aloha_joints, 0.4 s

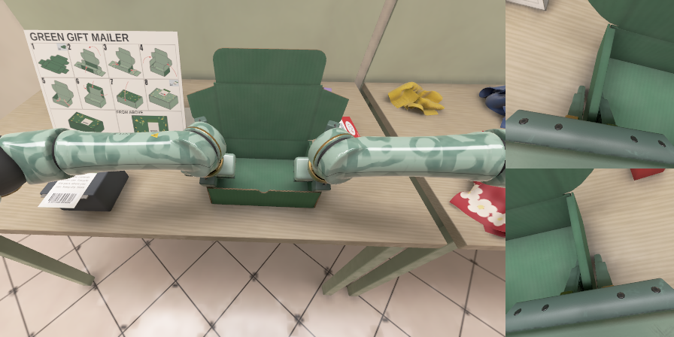R joints 97 37 -100 117 78 -96 117, 540 -140 803, 48 -5 -88, -2 -100 5, 18. L joints 91 32 -92 113 80 -103 116, 545 109 802, 47 4 -88, 0 -100 -5, 18. Torso joints 202. Base. Camera 200 3 1231, 65 2 -76, 3 -100 0
[1.594, 0.552, -1.613, 1.971, 1.395, -1.789, 2.019, 0.16, 1.701, 0.640, -1.747, 2.041, 1.362, -1.680, 2.035, 0.17, 0.202, 0.000, 0.000, 0.000]

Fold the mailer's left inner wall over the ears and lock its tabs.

[1.657, 0.564, -1.588, 2.040, 1.451, -1.847, 2.080, 0.27, 1.755, 0.675, -1.708, 2.110, 1.400, -1.700, 2.052, 0.28, 0.200, 0.000, 0.000, 0.000]
